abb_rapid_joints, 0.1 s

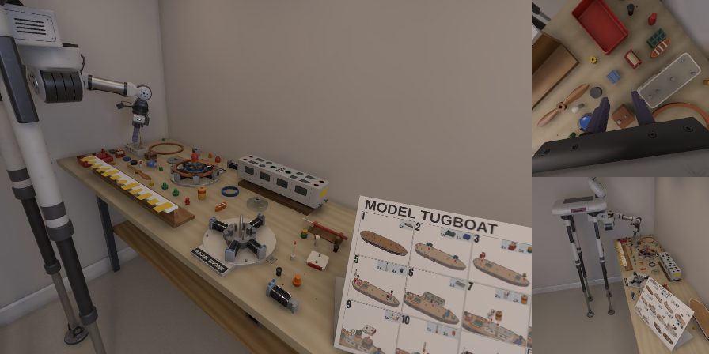R joints -87 91 101 113 94 95 3, 569 261 106, -24 13 -96, 49 87 -1, 39. Torso joints 671. Base. Camera -35 -945 501, 75 52 -41, 60 -80 8
MoveAbsJ [-87.3,91.0,101.4,113.5,94.0,95.0,2.7], vmax, fine, tool0;
g_MoveTo 38.8;
Set_torso [670.9];
Set_base [0.0,0.0,0.0];

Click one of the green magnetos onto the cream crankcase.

MoveAbsJ [-83.1,92.0,102.0,106.6,96.7,92.9,20.7], vmax, fine, tool0;
Set_base [0.0,-0.1,0.0];
